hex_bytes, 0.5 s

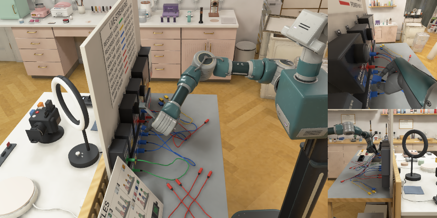R -93 793 970, -55 79 27, 42 -1 91, 7, tips 15 30 125, 15 60 126, 6 44 68, -10 41 60, -21 40 55. Base. Camera 972, -2 58 81, 100 3 0

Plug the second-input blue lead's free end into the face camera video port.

7AB8317B89817F261BFFF7F67FA7FC7FC8088078048067CC8028177DB7EE81B7D3800800800
